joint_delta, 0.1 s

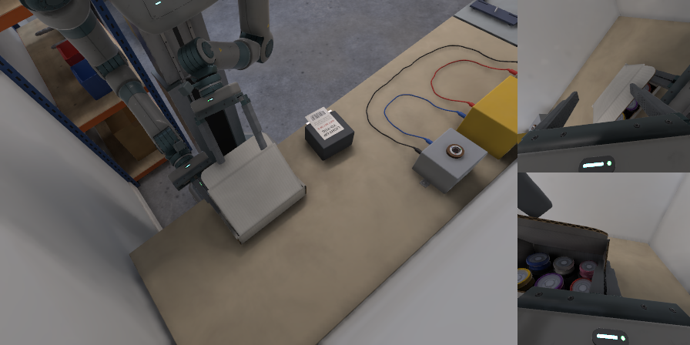R joints -36 -2 -1 112 2 -4 -5, 407 -220 92, 95 0 -31, 1 -100 1, 2. L joints -2 -2 -64 129 -38 -94 1, 385 -91 236, 72 -15 -68, -55 -72 -42, 124. Torso joints 916. Base. Camera 818 -243 908, -45 19 -87, 60 79 -14

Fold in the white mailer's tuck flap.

R501501499502502496502498 L483547476458463589573501 B500500500
